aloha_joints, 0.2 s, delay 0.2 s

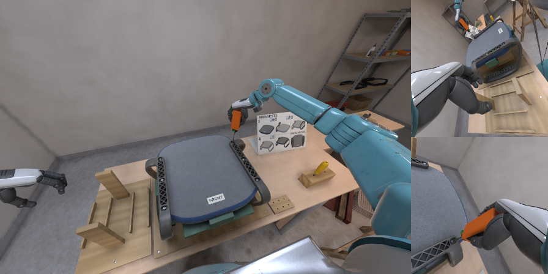R joints 71 50 -62 71 84 -60 -17, 593 -339 396, 3 0 -100, 86 51 2, 36, tips 9 22 123, 21 72 125, 4 75 125. L joints 70 76 -72 94 116 -65 -58, 424 372 386, 0 0 -100, -39 92 0, 50, tips 15 -14 124, 21 -79 125, 4 -79 125. Torso joints 495. Base. Head -17 41. Camera 101 -25 788, 72 -22 -66, -30 -95 0
[1.225, 1.335, -1.264, 1.642, 2.017, -1.130, -1.006, 0.52, 0.015, -0.014, 0.124, 0.021, -0.079, 0.125, 0.004, -0.079, 0.125, 1.243, 0.879, -1.081, 1.232, 1.460, -1.043, -0.295, 0.37, 0.009, 0.022, 0.123, 0.021, 0.072, 0.125, 0.004, 0.075, 0.125, 0.495, 0.000, 0.000, 0.000, -0.302, 0.721]

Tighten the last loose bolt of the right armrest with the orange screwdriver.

[1.226, 1.331, -1.264, 1.639, 2.015, -1.131, -1.005, 0.52, 0.015, -0.014, 0.124, 0.021, -0.079, 0.125, 0.004, -0.079, 0.125, 1.237, 0.876, -1.084, 1.224, 1.458, -1.038, -0.294, 0.21, 0.020, 0.055, 0.113, 0.020, 0.053, 0.119, 0.004, 0.062, 0.121, 0.495, 0.000, 0.000, 0.000, -0.303, 0.720]
